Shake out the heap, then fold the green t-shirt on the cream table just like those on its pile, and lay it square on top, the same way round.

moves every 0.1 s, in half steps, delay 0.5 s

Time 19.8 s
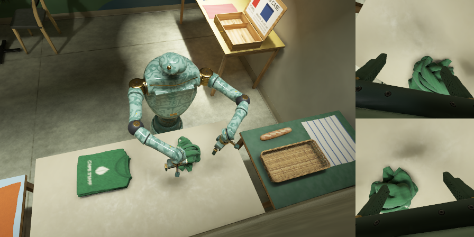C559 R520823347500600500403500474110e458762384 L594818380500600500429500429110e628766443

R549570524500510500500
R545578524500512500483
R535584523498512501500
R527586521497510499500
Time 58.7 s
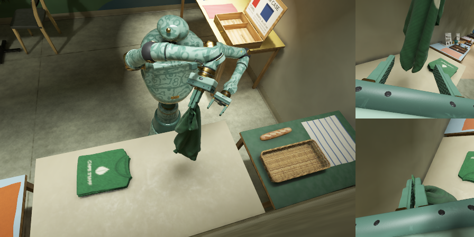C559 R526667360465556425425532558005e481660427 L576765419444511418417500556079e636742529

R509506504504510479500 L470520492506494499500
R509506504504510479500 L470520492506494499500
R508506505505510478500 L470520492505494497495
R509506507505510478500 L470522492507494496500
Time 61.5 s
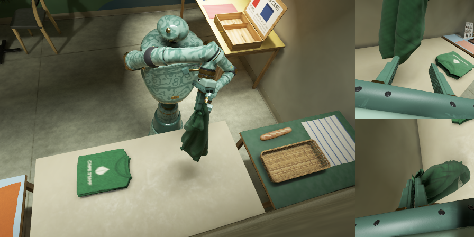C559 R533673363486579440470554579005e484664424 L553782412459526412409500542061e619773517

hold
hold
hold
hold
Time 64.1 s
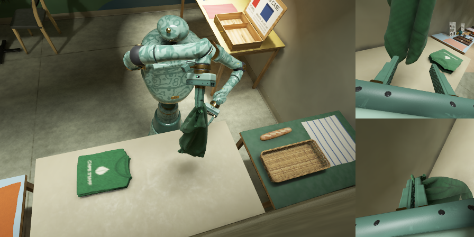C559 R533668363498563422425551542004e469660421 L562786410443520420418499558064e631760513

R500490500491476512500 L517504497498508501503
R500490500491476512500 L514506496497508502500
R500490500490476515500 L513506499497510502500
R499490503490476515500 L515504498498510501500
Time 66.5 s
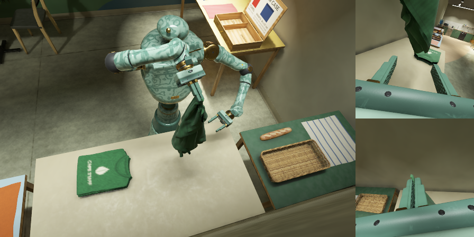C559 R534659364546542421413500450004e443665413 L579791406419509442442500582070e637750499

hold
hold
R499498503
hold
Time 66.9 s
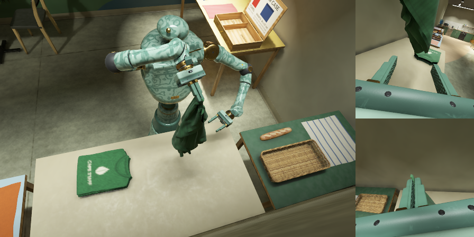C559 R534659364545542421413500450004e443665413 L579791406419509442442500582070e637750499

hold
hold
hold
hold
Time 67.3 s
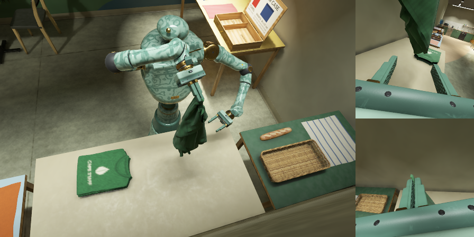C559 R534659364545542421413500450004e443665413 L579791406419509442442500582070e637750499

hold
hold
hold
hold
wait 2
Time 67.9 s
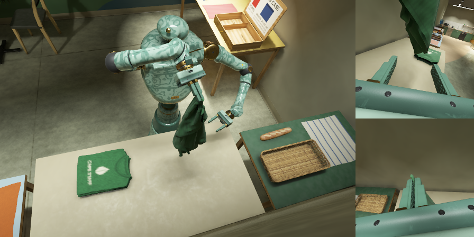C559 R534659364545542421413500450004e443665413 L579791406419509442442500582070e637750499

L498500501
L490502499500502500500
L477504497500504500496
L459508494499508503500e492512475
L444510492499512503500
L436514490498514504500
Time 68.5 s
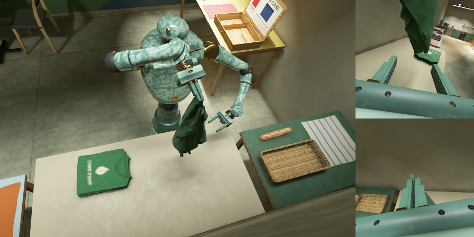C559 R534659364545542421413500450004e443665413 L579791406419509442442500582070e637750499

L432516492498514504495
L432514492499512503500
L438512493498512501500
L455510494498510501500
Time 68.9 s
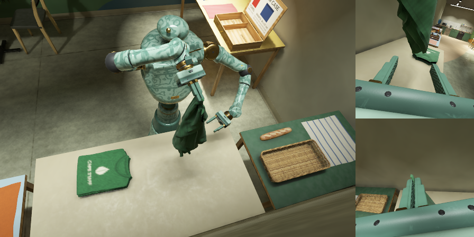C559 R534659364545542421413500450004e443665413 L576792406418508444444500583066e636752497

L470506497498506501500
L486502499
L496500500
hold
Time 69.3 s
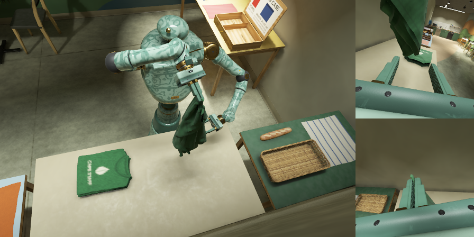C559 R534659364545542421413500450004e443665413 L560795403412505453453499588061e631758489

hold
L479500489500500500497
L459502478
L449504473
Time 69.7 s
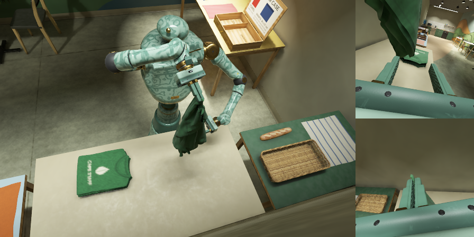C559 R534659364545542421413500450004e443665413 L553797402409504458458500591061e628761485

L450504474500500500497
L451502473
L455502476e476510468
L470500485
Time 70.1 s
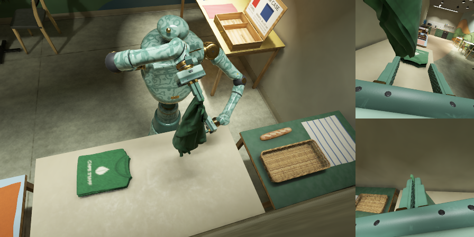C559 R535659364545542421413500450004e443665413 L551797401409504458458500591058e627762484

hold
hold
L501500502
hold
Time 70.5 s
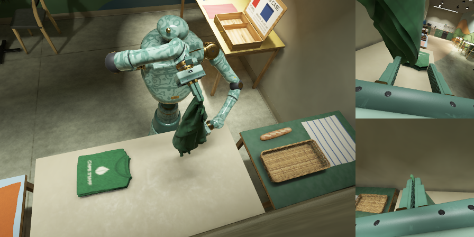C559 R534659364545542421413500450004e443665413 L540798395409503458458500591055e622766477

hold
hold
hold
hold
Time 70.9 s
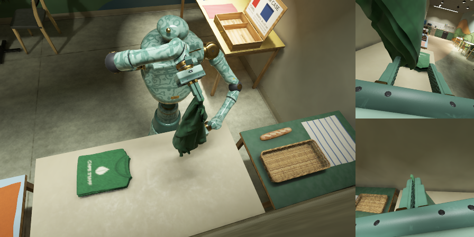C559 R534659364545542421413500450004e443665413 L538798394409504458458500591055e620767474

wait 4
L485498495
L469498488
L461498486
L461496486
L464496487
L467498487
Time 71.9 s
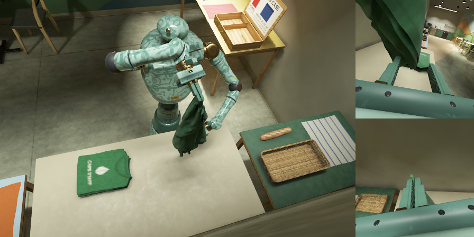C559 R534659364545542421413500450004e443665413 L538798394409504458458500591055e620767474

L477498493
hold
hold
hold
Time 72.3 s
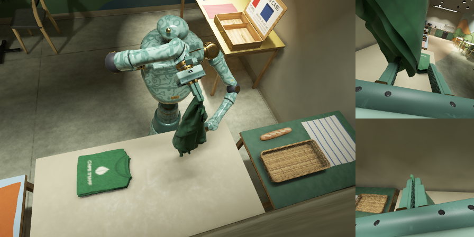C559 R534659364545542421413500450004e443665413 L532798391409504458458500591055e616768471

hold
hold
hold
hold
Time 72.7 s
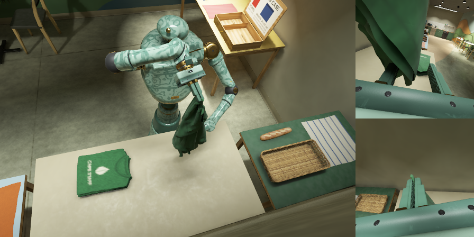C559 R534659364545542421413500450004e443665413 L526798389409504458458500591055e613769468

hold
hold
hold
L500500500500500500482
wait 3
L498498501500500500481
hold
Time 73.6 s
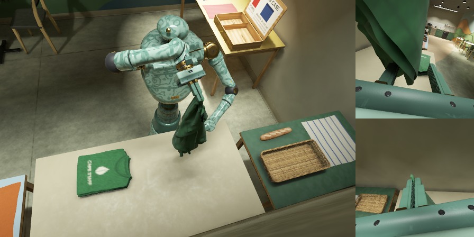C559 R534659364545542421413500450004e443665413 L526798389409504458458500591055e613769468

hold
L501500502
L501500502500500500491
L501500502500500500491
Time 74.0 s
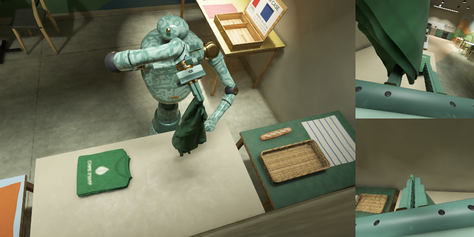C559 R534659364545542421413500450004e443665413 L526798389409504458458500591022e613769468

L498498501500500500495
hold
hold
L500500500
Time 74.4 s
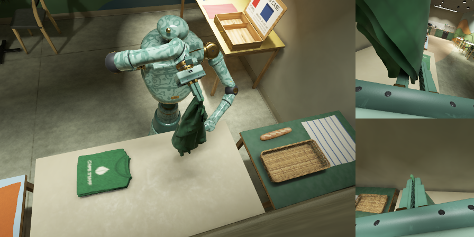C559 R534659364545542421413500450004e443665413 L526798389409504458458500591018e613769468

hold
hold
hold
hold
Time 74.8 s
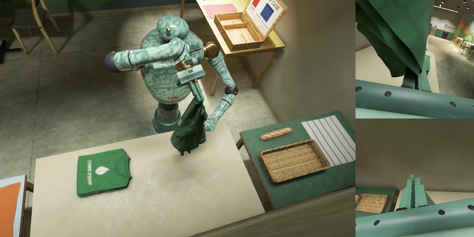C559 R534659364545542421413500450004e443665413 L526798389409504458458500591003e613769468

hold
hold
hold
hold
hold
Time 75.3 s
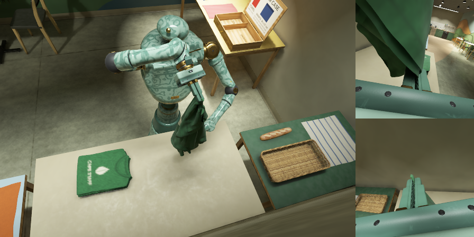C559 R534659364545542421413500450004e443665413 L526798389409504458458500591003e613769468

hold
hold
hold
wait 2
R498502501501498502500 L507496503504498502500
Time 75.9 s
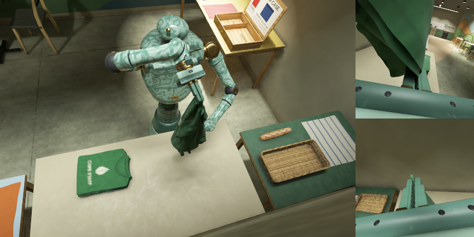C559 R534659364545542421413500450004e443665413 L526798389409504458458500591003e613769468

R493506500 L513492506508498505500
R487514498500498500500 L524486509515498505500
R484522496500498500500 L535480512521500508500
R480528493500496500500 L546474514528500511500
R477530493500496500500 L551468516532498514500
R475532494500496500500 L553466515534498514500e543454514
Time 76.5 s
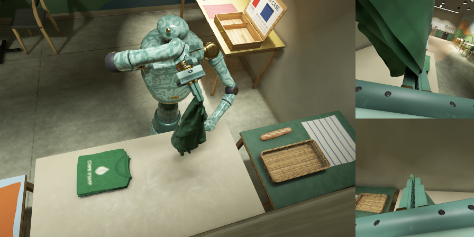C559 R534659364546543422414500449004e443665413 L527798389410504457457498590003e613769469

R475530494501496502500 L549466515534498514500e540452513
R475532494501496502500 L548466513533498513500
R477532493501496502500 L548464513533498513500
R477532493500496500500 L545464513533498515500
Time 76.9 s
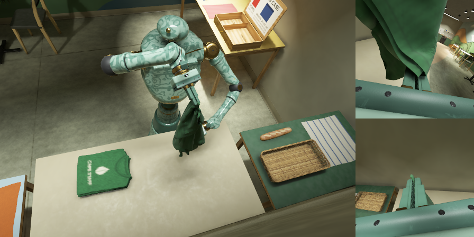C559 R531663362547542422414500448004e438668411 L533794391410505457457483589003e620765471

R477532493500496500500 L542462512533498515500
R475530494500496500500 L539462511533498513500
R476530496500496500500 L537460511533500513500
R476530496500496500500 L535460507533498515500
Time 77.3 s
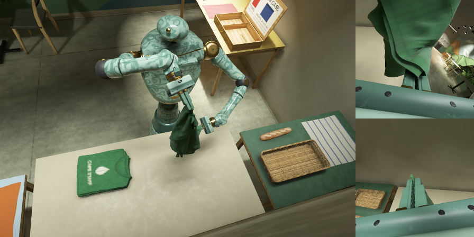C559 R526670361549543424416500446004e431672409 L544787394410506456458457580003e628755475

R477530493501494502500 L534458506532494514500
R477530493 L534458506533492513500
R475530494500496500500 L534456506533490513500
R475528494500494500500 L534456506532490514500
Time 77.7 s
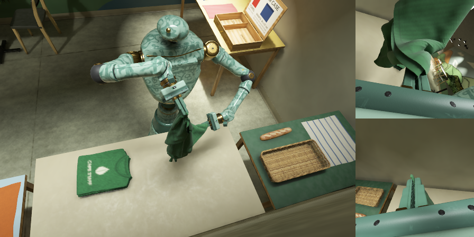C559 R521678359551543425418500443004e425678408 L554778397410508457463433564003e635746479

R475528494500494500500 L533454504531490512500
R474526492500496500500 L533454504531490512500
R474528492500496500500 L533454504533490513500
R475528494500494500500 L533452504533490513500
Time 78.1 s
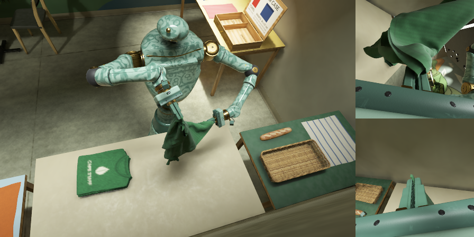C559 R516685357553543427419500441004e419683407 L562769398411510455468416544003e639737483

R475528494500494500500 L530450503532490514500e508454521
R473526493500494500500 L529450501532490514500e507456524
R474526492 L529448501533490513500e504466523
R475526494500496500500 L527448502532488511500
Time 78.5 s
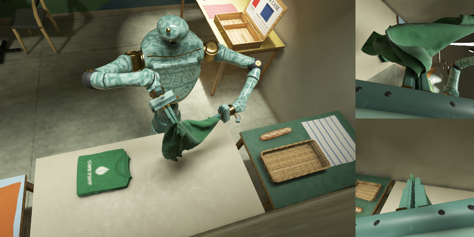C559 R511690355556543429421500438004e413689408 L569760399414513450474406521003e642729488

R478528495500494500500 L526448501531488512500
R478528495500494500500 L523448500532490514500
R478530495501496502500 L521448499533490513500
R481530495501496502500 L520448498533488513500
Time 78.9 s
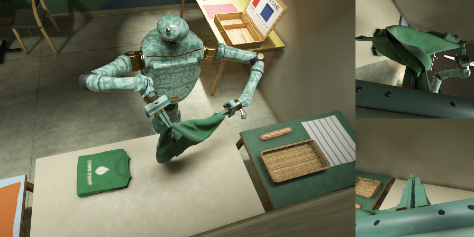C559 R505697353559543431424500435004e407695409 L575749399417516447483402496003e644720493

R482530497500494500500 L518446499533488513500
R485530498500494500500 L515446498532490514500
R485532498500494500500 L511446498532490514500
R486532497 L507446496532488514500
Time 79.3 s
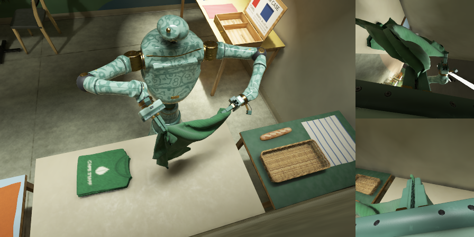C559 R501702352561543433426500433004e402699411 L580740400419521445492403475003e644715498

R487534498500496500500 L506446494532486514500
R490536499500494500500 L502444492528484516500e495466499
R491536501500492500500 L499444491525480515500
R491538501500492500500 L494444490525478515500
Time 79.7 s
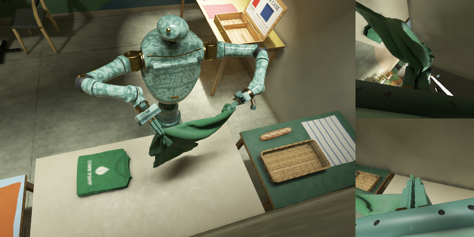C559 R497709351563543435428500430004e398704413 L584728399421527444505413451003e644709500

R489538502498492501500 L491444489525478515500
R490538503500494500500 L487442487525478515500
R490540503500494500500 L485442486525478515500e488462488
R492540502500492500500 L482442485525478515500e486462485
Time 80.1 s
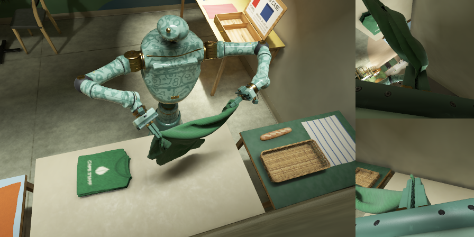C559 R495716350565543437430500428004e395708415 L585718398424531443518426436003e643703499

R493542504500492500500 L479442485525478515500e484460481
R493544504500494500500 L475442482525478515500
R491544505500494500500 L473440481524478516500
R492544507500492500500 L470440481524478516500e471450475
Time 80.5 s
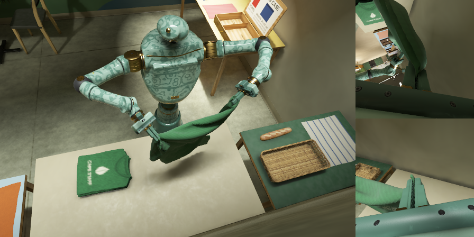C559 R493725350568543441434500425004e393712417 L583704395430535437538444427003e641695499

R495544508500492500500 L468440482525478515500e468450475
R496540505500494500500 L469446484522480513500e467452476
R498536504500494500500 L473454486519484512500e471460478
R499526505 L480466491512488509500e478474483
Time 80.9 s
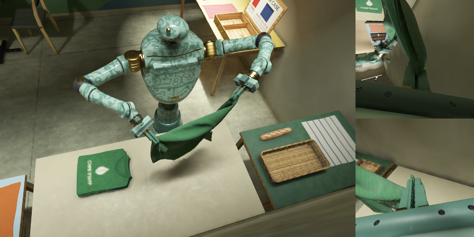C559 R492734351571543444438500422004e391715419 L579692391436540434555463425003e638686495

R500516504 L487478494508492505500
L495490499504496502500
L500496500
hold
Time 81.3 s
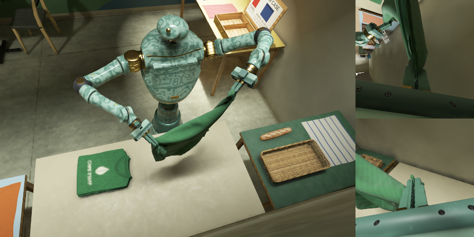C559 R491742351573543447441500419004e390718420 L573682388442545432567479429003e631675490

hold
hold
hold
hold
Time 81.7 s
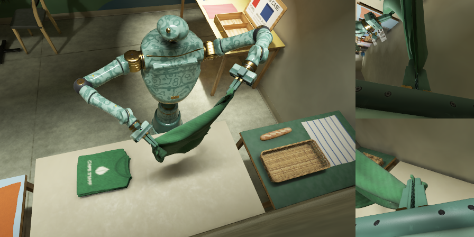C559 R491746352574543448443500418004e389719421 L570677386444547432572488432003e627671487

hold
hold
hold
hold
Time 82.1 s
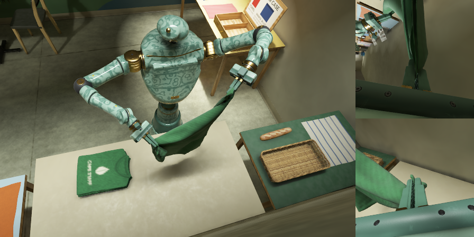C559 R491746352574543448443500418004e389719421 L570677386444547432572488432003e627671487

hold
hold
hold
hold
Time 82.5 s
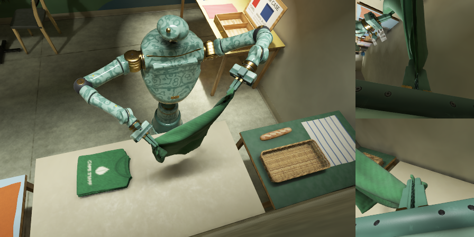C559 R491746352574543448443500418004e389719421 L570677386444547432572488432003e627671487

hold
hold
hold
hold
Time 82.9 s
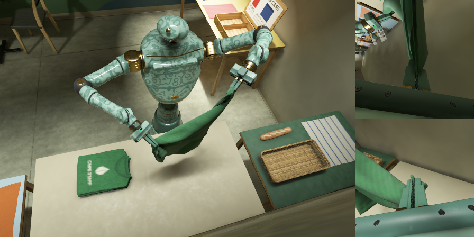C559 R491746352574543448443500418004e389719421 L570677386444547432572488432003e627671487

hold
hold
hold
hold
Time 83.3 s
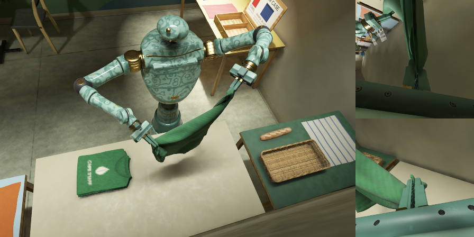C559 R491746352574543448443500418004e389719421 L570677386444547432572488432003e627671487

hold
hold
hold
hold
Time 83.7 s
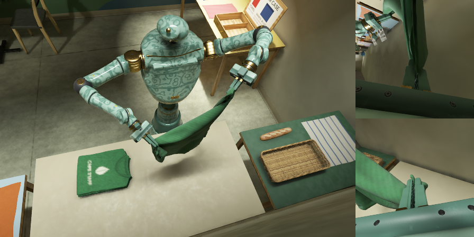C559 R491746352574543448443500418004e389719421 L570677386444547432572488432003e627671487

hold
hold
hold
hold
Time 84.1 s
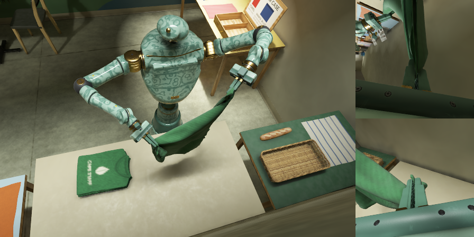C559 R491746352574543448443500418004e389719421 L570677386444547432572488432003e627671487

hold
hold
hold
hold
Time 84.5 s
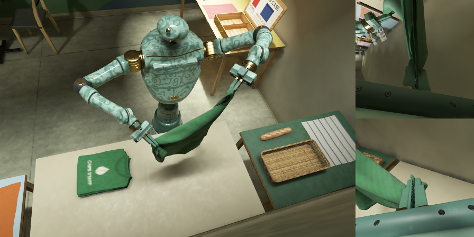C559 R491746352574543448443500418004e389719421 L570677386444547432572488432003e627671487

hold
hold
hold
hold
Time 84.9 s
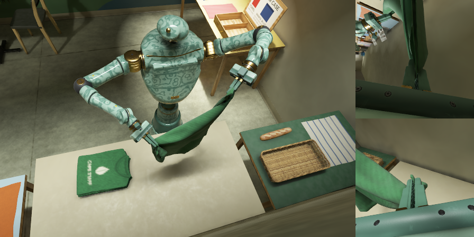C559 R491746352574543448443500418004e389719421 L570677386444547432572488432003e627671487

hold
hold
hold
hold
hold
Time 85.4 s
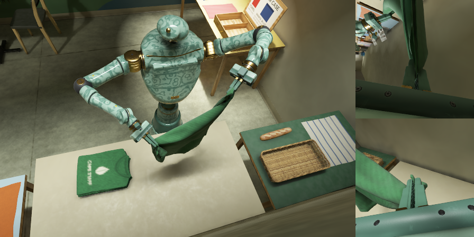C559 R491746352574543448443500418004e389719421 L570677386444547432572488432003e627671487

hold
hold
hold
hold
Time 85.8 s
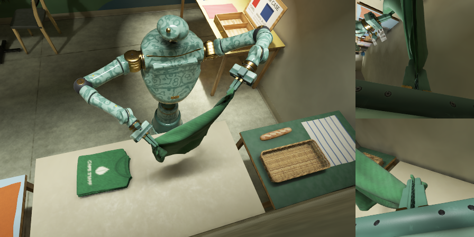C559 R491746352574543448443500418004e389719421 L570677386444547432572488432003e627671487

hold
R499500503500498500524
hold
R500500500500500500500
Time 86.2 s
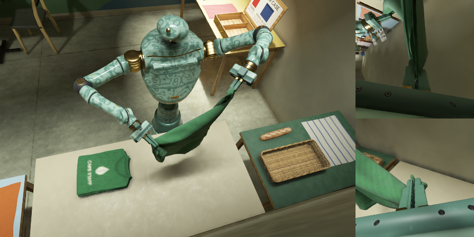C559 R491746352574543448443500418004e389719421 L570677386444547432572488432003e627671487

hold
R501498502500500500527
hold
hold
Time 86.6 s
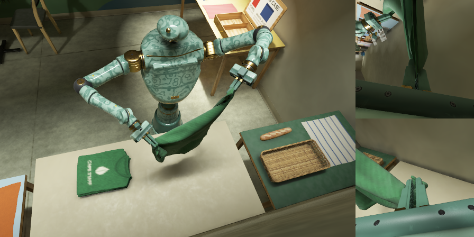C559 R491746352574543449443500418022e389719421 L570677386444547432572488432003e627671487

R498500501
hold
R497498502 L500492500
R494496506500500500507 L500482500
